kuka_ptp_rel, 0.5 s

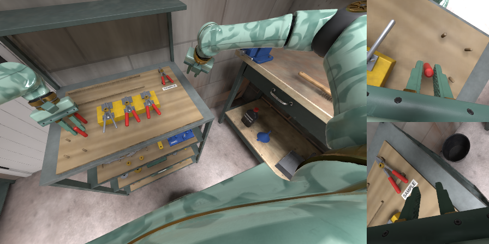R joints 111 46 -111 96 90 -66 113, 630 -254 125, 50 3 -87, -52 -79 -33, 29. L joints 96 40 -99 70 142 -111 -96, 533 276 62, -31 -11 -94, -32 95 -1, 20. Torso joints 279. Base. Camera 156 -26 482, 52 -20 -83, -36 -93 0

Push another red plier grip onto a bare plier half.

R: PTP_REL {A1 0.04, A2 0.08, A3 -0.01, A4 0.13, A5 -0.04, A6 -0.02, A7 0.07}
L: PTP_REL {A1 2.33, A2 0.85, A3 -0.08, A4 1.85, A5 1.82, A6 -1.98, A7 2.25}
L: GRIP(0.0)
